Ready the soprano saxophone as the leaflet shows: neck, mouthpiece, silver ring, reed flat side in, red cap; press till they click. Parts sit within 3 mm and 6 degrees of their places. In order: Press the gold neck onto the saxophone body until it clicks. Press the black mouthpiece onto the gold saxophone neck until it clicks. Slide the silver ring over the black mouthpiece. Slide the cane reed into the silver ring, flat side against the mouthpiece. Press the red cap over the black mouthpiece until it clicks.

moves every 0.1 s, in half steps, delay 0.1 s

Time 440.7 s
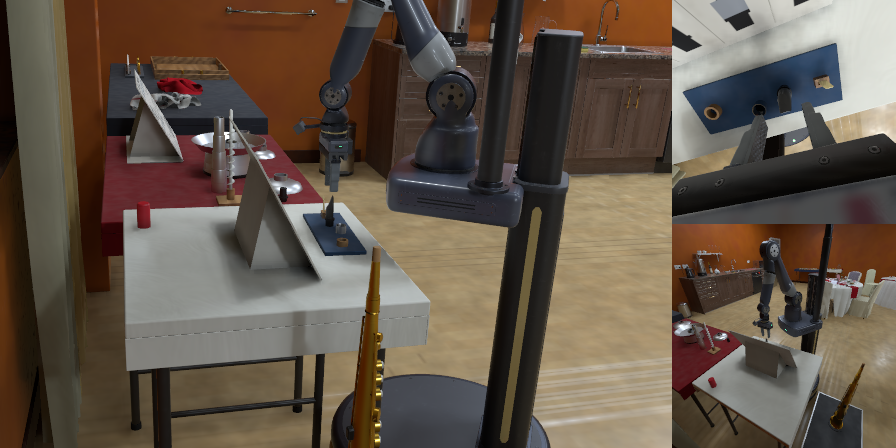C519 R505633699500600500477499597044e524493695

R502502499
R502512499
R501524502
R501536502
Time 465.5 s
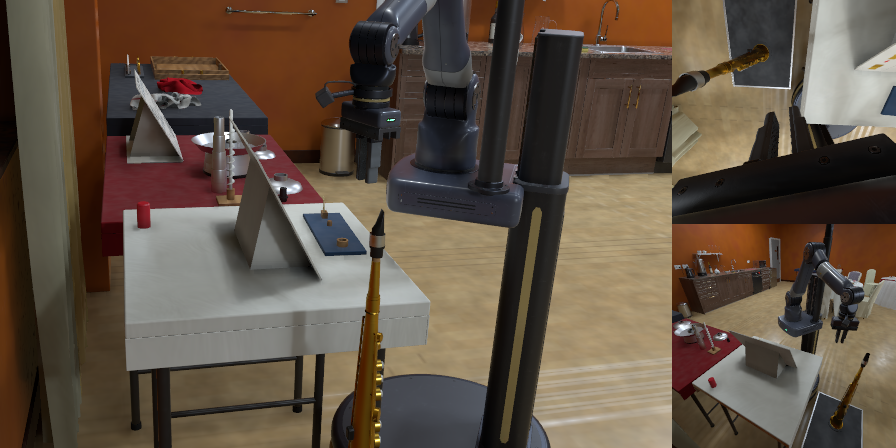C519 R519592573500600499440501580016e551493643

R488530606500478500500
R488530606500478500500
R488530606501478502500
R486530605501478502500
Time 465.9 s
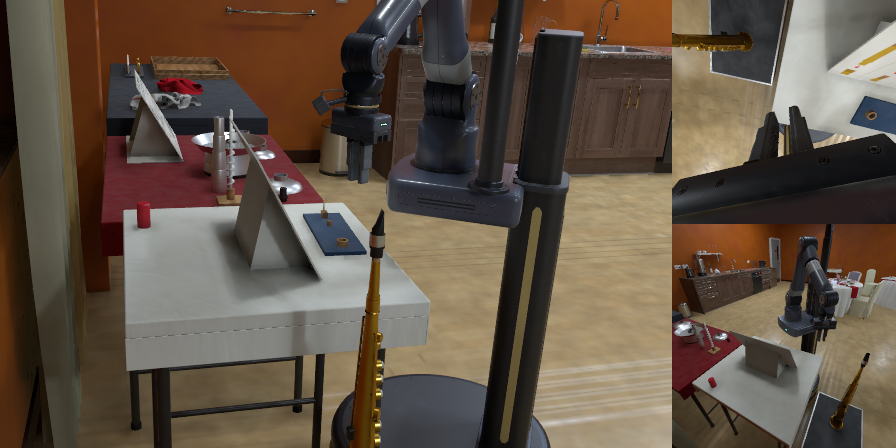C519 R516600599500600499426501567016e551487654

R488528604502478499500
R488530604502478499500
R490530603500478500500
R488530606500476500500
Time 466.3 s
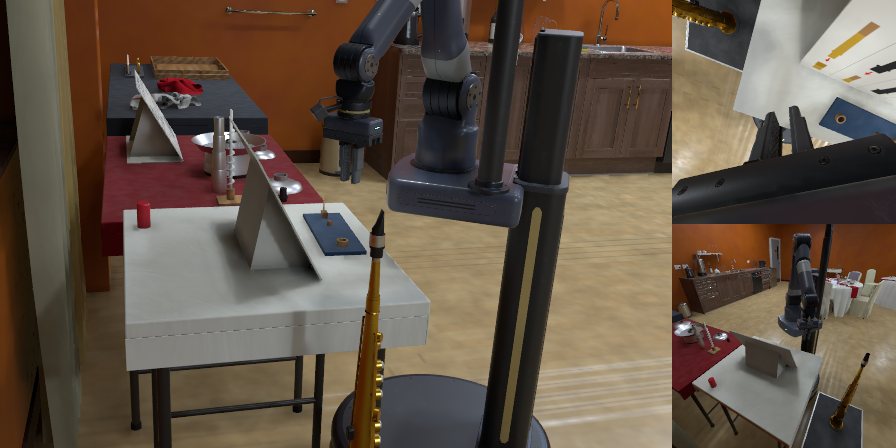C519 R513606619500600500417501555016e550484663

R488530606501476502500
R487530602502478501500
R488530604502478499500
R488530604500478500500
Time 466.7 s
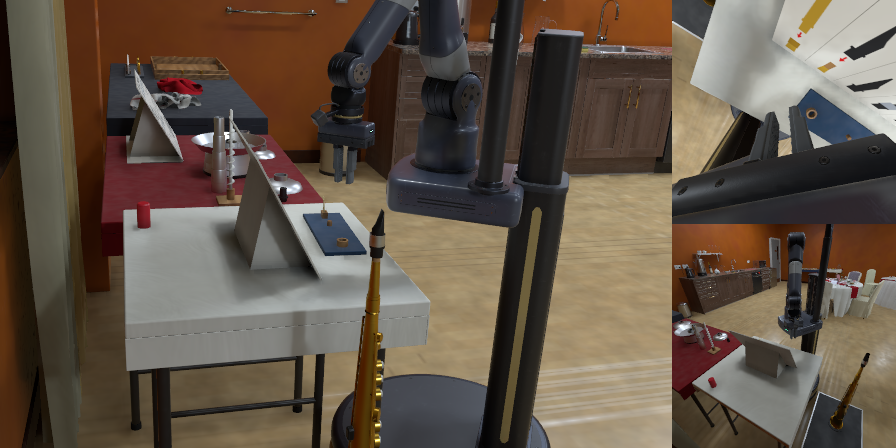C519 R510614644500600500407500538016e547484669

R488530604501478502500
R488530604501478502500
R488530604500478500500
R486530605502476499500
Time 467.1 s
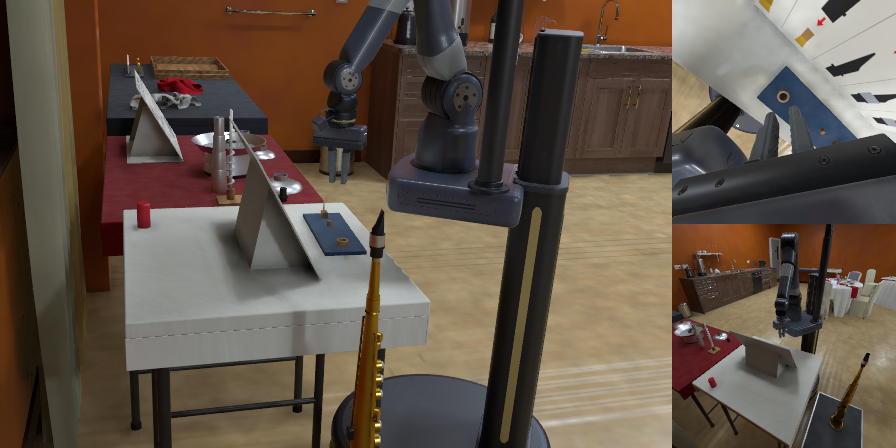C519 R508621667500600499402500522016e540485677

R487530602502476501500
R487530602501478502500
R486532605501478502500
R484532605502478501500
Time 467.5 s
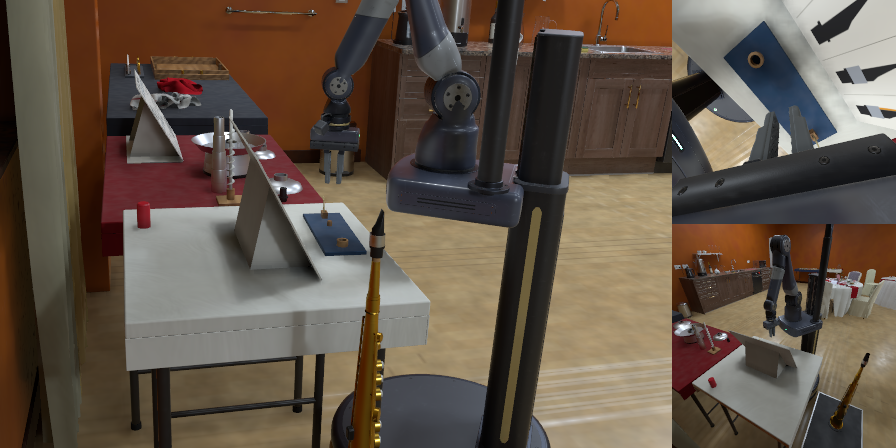C519 R505628690500600499400500505016e531488689

R485532603502478499500
R487532594500478500500
R488534583501476502500
R491534559502476501500
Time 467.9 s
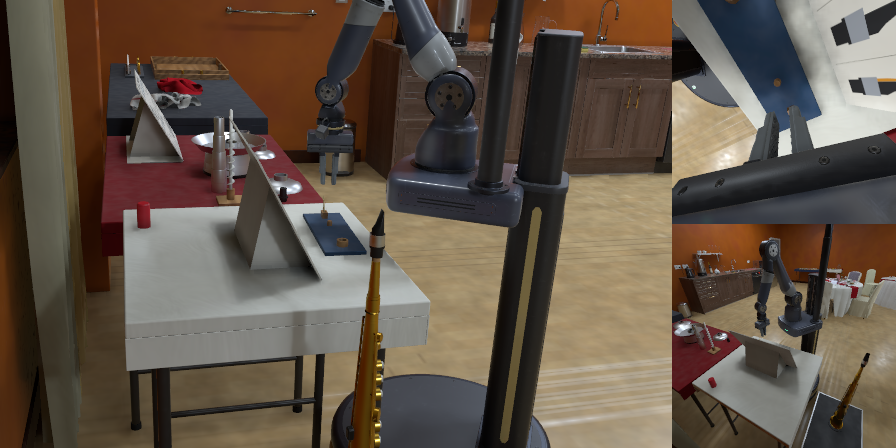C519 R502635710499600499401499487016e523495703

R494530535502480501500
R496518516500488500500
R499506504500496500500
hold
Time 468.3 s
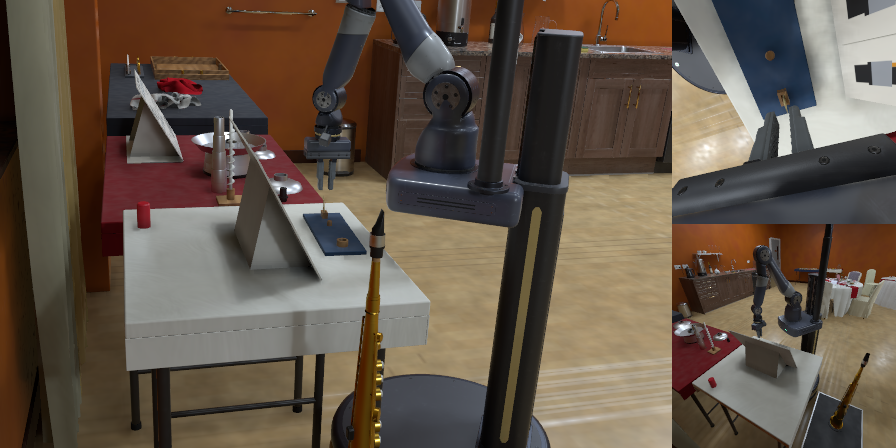C519 R501639715499600500403499478016e520498708

hold
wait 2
R502498499
hold
R502500499
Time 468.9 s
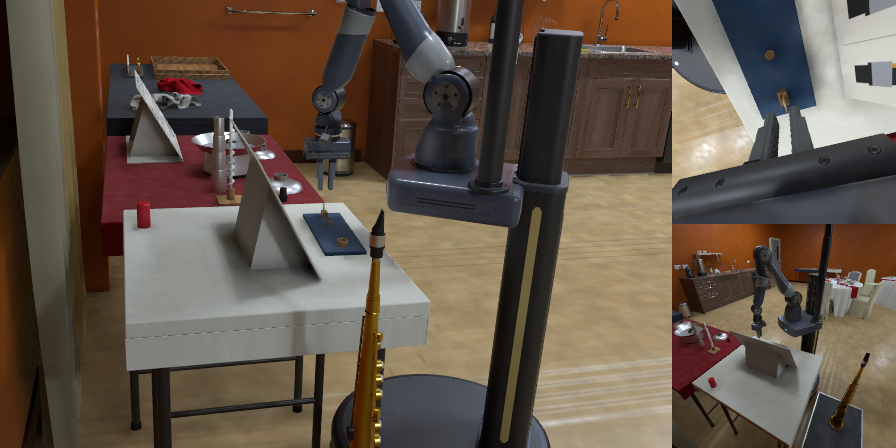C519 R502639715499600500403499478016e520498708

R502500499
hold
R502500499
R502510499
R502518501
R501522502
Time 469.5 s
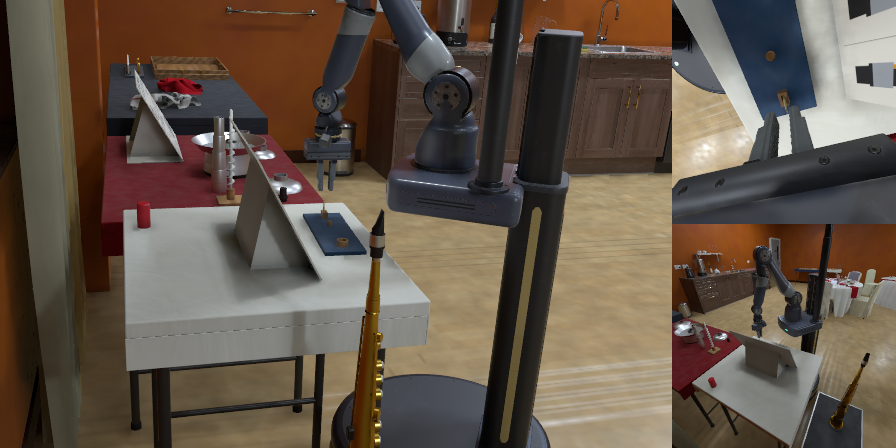C519 R502641714499600500403499478016e518500708

R501522502
R501516502
R501508502
hold
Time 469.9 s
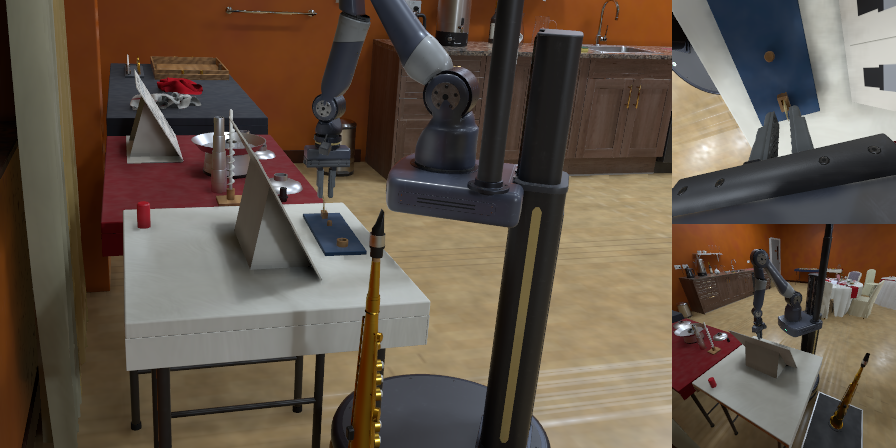C519 R502645715499600500403499478016e515503710

hold
R502498499500500500484
hold
hold
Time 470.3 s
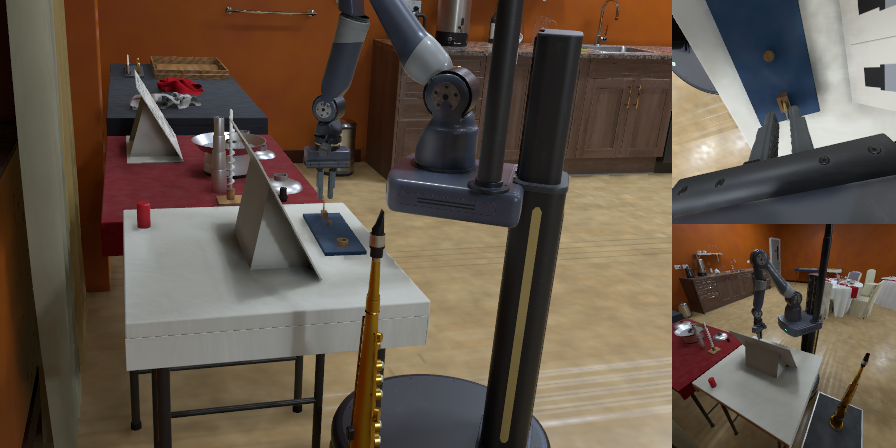C519 R502645715499600500403499478009e515503710

R500500500
hold
hold
R502476499
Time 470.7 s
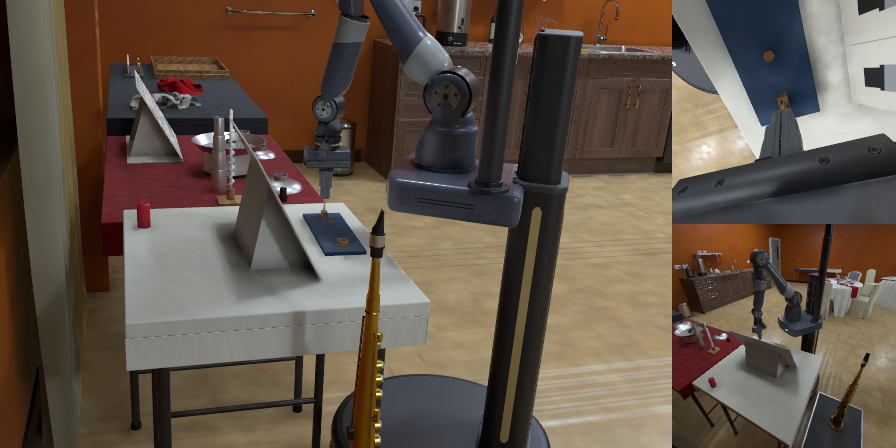C519 R502645715499600500403500478000e515503710

R501452498
R503434482
R507428462
R511434434
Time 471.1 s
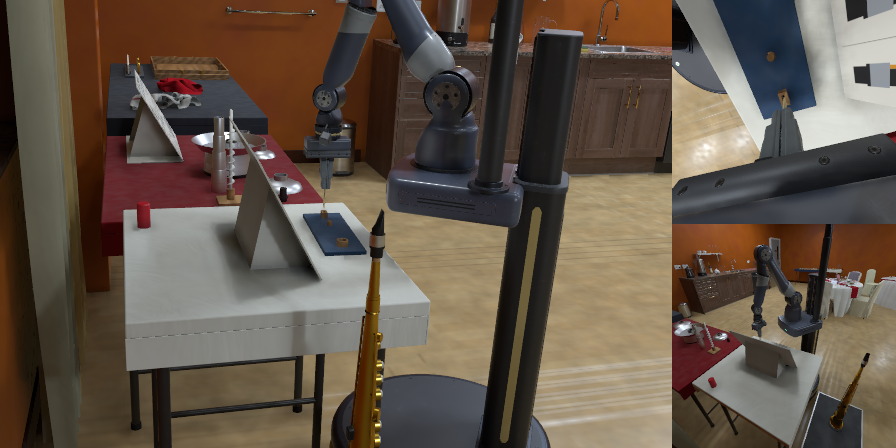C519 R502634712499600500403499478000e527492702

R514450414
R515460404499498498500
R515466399
R515468397
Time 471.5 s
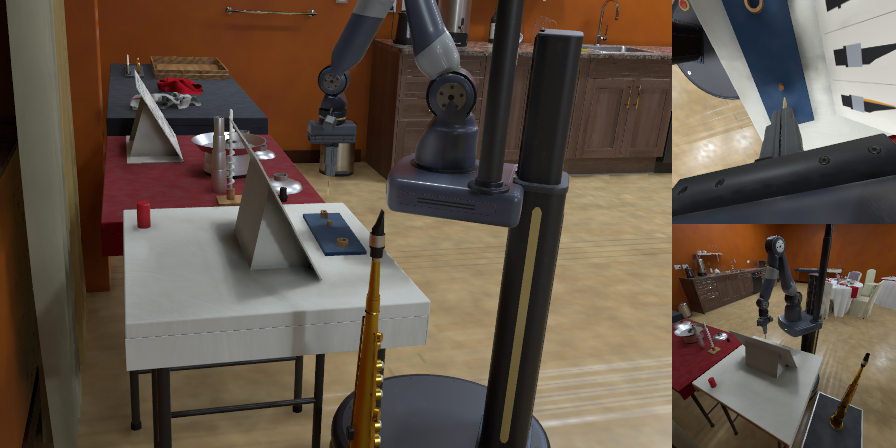C519 R505622690500600501403500477000e537485688

R513468400
R515468399
R515468399499500498500
R513470400
